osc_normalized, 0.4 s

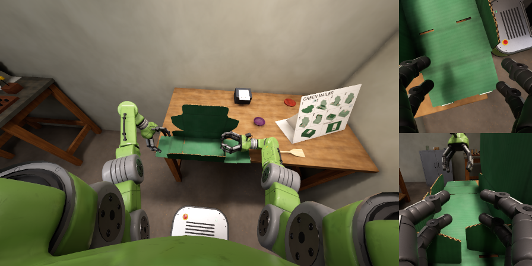R 501 -94 94, 3 100 -6, 100 -3 0, 39, tips 18 -27 147, 18 27 147, -18 27 147, -18 -28 146. L 476 258 79, -9 -45 -89, -95 30 -5, 93, tips 18 55 147, 18 -54 147, -18 -54 147, -18 54 147. Base. Camera 97 7 756, 56 5 -82, 9 -100 0

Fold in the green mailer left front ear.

[-0.002, 0.000, 0.001, 0.000, 0.000, 0.000, 0.38, 0.000, 0.000, 0.000, 0.000, 0.000, 0.000, 0.000, 0.000, 0.000, 0.000, 0.000, 0.000, -0.254, -0.010, -0.126, -0.042, 0.143, 0.224, -0.29, 0.000, -0.016, 0.000, 0.000, 0.033, 0.000, 0.000, 0.034, 0.000, 0.000, -0.031, -0.001, 0.000, 0.000, 0.000]
